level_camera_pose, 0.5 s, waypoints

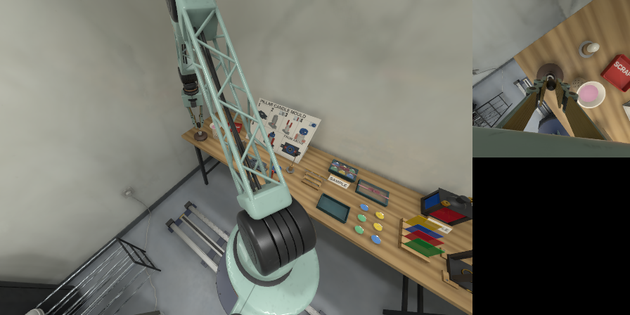R -268 685 922, 0 100 1, 98 0 21, 24. Camera 1586, 0 75 66, 100 0 0
R433671481500600501598500521024

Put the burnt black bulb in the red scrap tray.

R463651492492591541596496529015
